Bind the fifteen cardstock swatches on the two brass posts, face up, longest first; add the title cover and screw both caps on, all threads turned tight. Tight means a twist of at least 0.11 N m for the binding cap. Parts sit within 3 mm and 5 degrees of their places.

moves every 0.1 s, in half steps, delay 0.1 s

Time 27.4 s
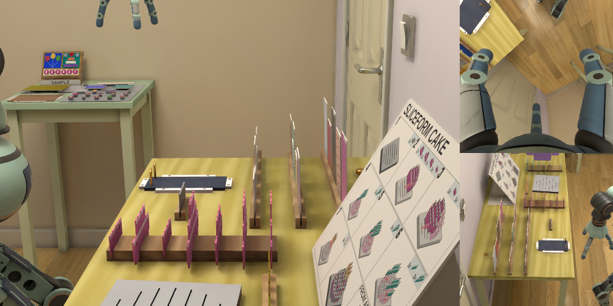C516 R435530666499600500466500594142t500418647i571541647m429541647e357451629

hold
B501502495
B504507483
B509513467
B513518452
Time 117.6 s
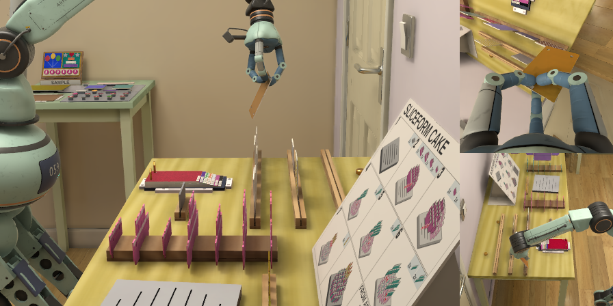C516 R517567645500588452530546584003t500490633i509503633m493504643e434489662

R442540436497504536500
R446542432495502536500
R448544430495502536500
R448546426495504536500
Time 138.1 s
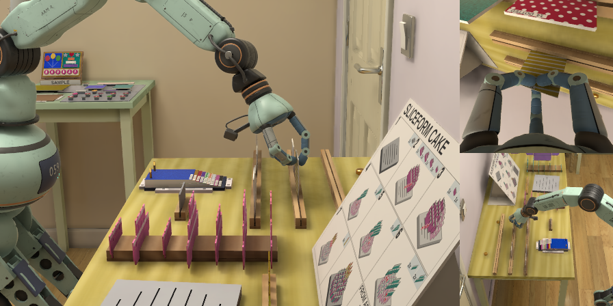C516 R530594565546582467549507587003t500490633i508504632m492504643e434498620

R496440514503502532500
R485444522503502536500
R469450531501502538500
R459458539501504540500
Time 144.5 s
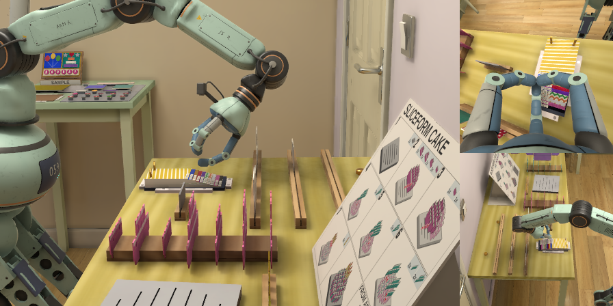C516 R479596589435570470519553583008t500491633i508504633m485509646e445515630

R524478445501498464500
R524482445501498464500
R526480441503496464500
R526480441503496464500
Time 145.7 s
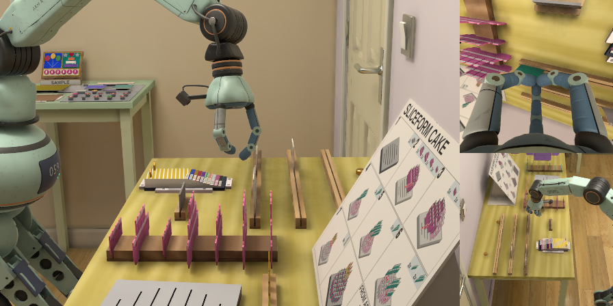C516 R500586552509596472546521586008t500491633i508504633m485509646e428493615

R525500461501498464500
R521506467501498464500
R515518478501498462500
R510524486501500466500
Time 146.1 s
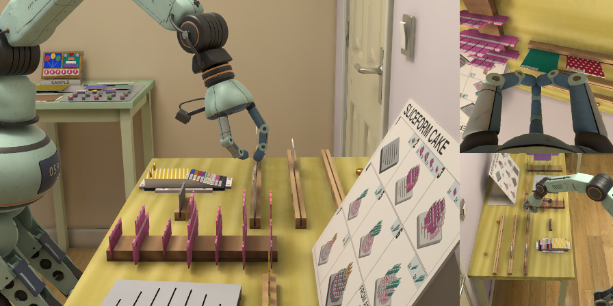C516 R506586544535590474549506587008t500491633i508504632m485509646e424491610

R502516492499500480500
R500508498500500492500
R500502502
hold
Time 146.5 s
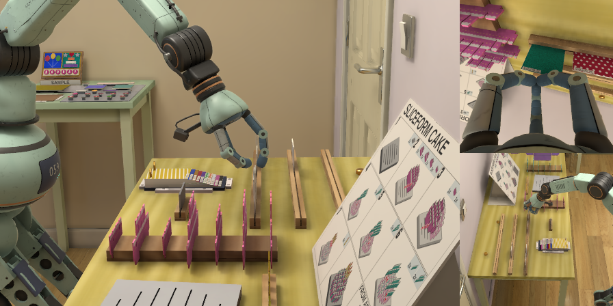C516 R507589542546585474549500587008t500491633i508504632m485509646e422491609

hold
hold
R500518500
R502534500
R504538500
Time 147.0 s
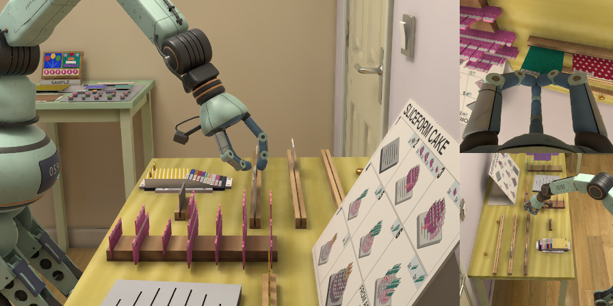C516 R507592543546585474549499587008t500491633i508504632m485509646e422491608

R506532500
R504518500
hold
hold
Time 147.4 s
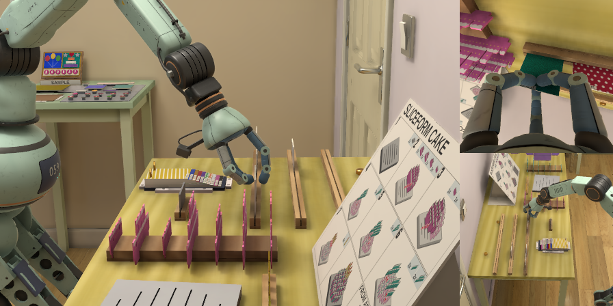C516 R508597543546585475549499587008t500491633i508504632m485509646e424495607

Rm504498500
Rm508495496
Rm509495496
Rm509495495
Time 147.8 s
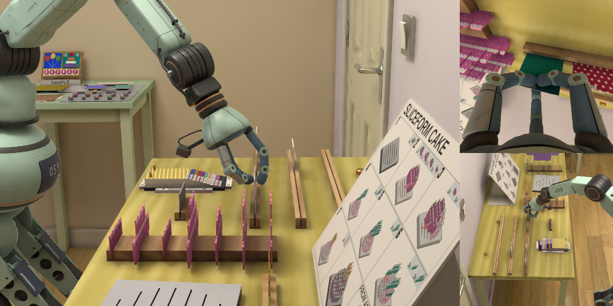C516 R508597543546585474549499587004t500491633i508504632m490506645e424495607

Rm508496496
Rm509496495
Rm508496495
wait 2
R500480500
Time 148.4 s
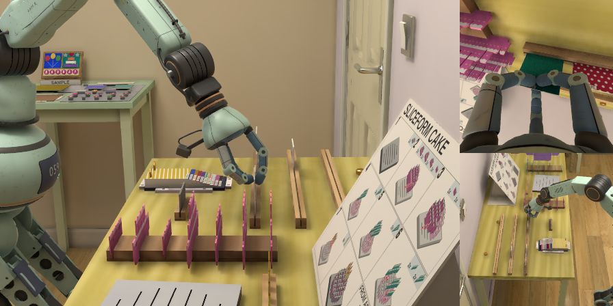C516 R508597543546585474549499587003t500491633i508504632m492504644e424495607

R500462500500500502500
R494458500500500514500
R486464498501502528500
R478468497501506534500
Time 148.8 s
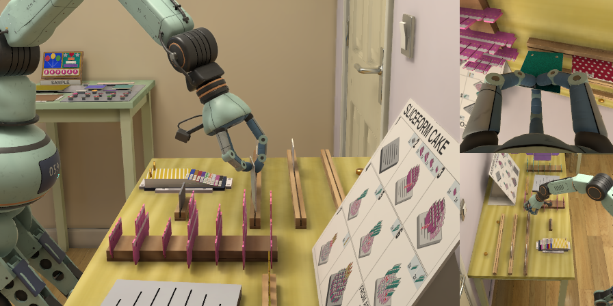C516 R507590543540588475549503587003t500490633i509504633m493504643e423493608

R470472501501506536500
R466478509499506534500
R466484515499506536500
R469488525501506536500
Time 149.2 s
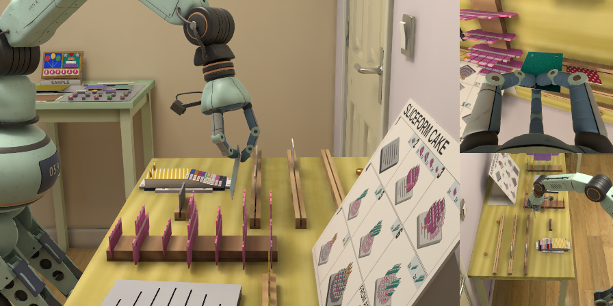C516 R499584543515595473551516585003t500490633i509503633m493504643e425493610

R471494531501504536500
R471498537501504536500
R471502543501504538500
R476504551501504538500
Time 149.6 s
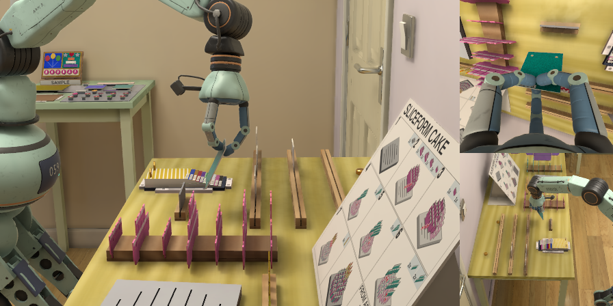C516 R492583550489596473548529583003t500490633i509503633m493504643e428496612

R478510555501504536500
R478514559501504536500
R480516565501504536500
R480520569501502536500
